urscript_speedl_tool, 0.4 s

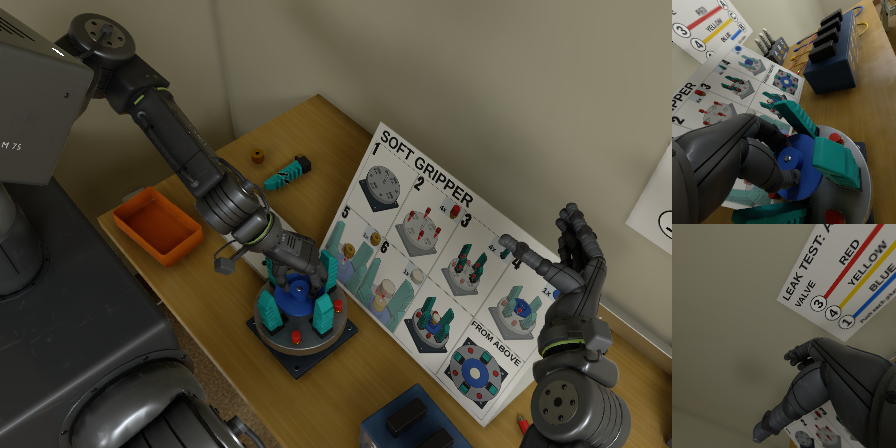R 225 554 439, -50 -17 85, 84 15 53, 81, tips 13 -10 103, 18 89 104, 3 90 105, -11 90 102, -24 88 86. L -56 873 566, 0 100 -2, -99 0 12, 23, tips 13 -21 104, 20 -58 105, 4 -56 105, -9 -36 47, -18 -35 43. Base. Camera 998, 0 78 62, 100 0 0

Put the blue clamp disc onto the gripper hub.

speedl(in_tool([0.000, 0.000, 0.000, 0.00, 0.00, 0.00]), a=5) # right
rq_move(0) # right
set_thumb([0.000, 0.000, 0.000]) # right
set_index([0.000, 0.000, 0.000]) # right
set_middle([0.000, 0.000, 0.000]) # right
set_ring([0.000, 0.000, 0.000]) # right
set_little([0.000, 0.000, 0.000]) # right
speedl(in_tool([-0.001, -0.001, 0.023, 0.00, 0.00, 0.00]), a=5) # left
rq_move(228) # left
set_thumb([-0.003, 0.000, 0.000]) # left
set_index([0.000, 0.000, 0.000]) # left
set_middle([0.001, 0.000, 0.002]) # left
set_ring([0.000, 0.000, 0.000]) # left
set_little([0.000, 0.000, 0.000]) # left
set_base([0.000, 0.000, 0.000])
